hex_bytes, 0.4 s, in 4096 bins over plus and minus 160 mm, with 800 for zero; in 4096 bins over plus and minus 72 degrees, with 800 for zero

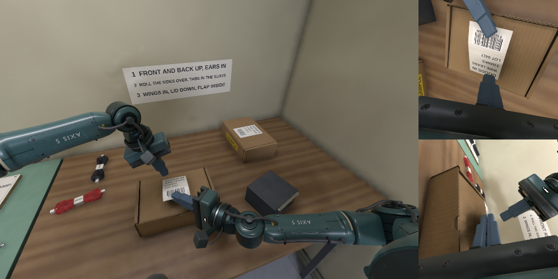R -90 426 300, -87 11 49, -5 -99 14, 0. L -138 399 373, 28 96 8, -92 29 -26, 0. Base. Camera 536, 0 60 80, 100 0 0

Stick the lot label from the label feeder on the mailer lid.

82271F7E2800800800FFF80673AA357BF803802FEF800800800
